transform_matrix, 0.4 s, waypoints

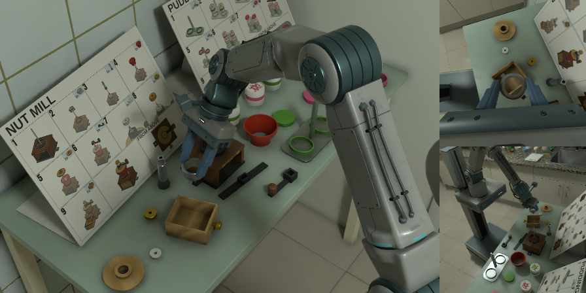R 591 4 178, 1 47 -88, 100 -4 -1, 48. Camera -113 550 1095, 54 -47 -70, -67 -74 -1
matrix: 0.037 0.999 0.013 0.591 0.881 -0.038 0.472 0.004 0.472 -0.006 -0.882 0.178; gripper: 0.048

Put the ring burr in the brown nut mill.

matrix: 0.407 0.889 0.211 0.680 0.785 -0.458 0.416 -0.122 0.467 -0.003 -0.884 0.231; gripper: 0.038
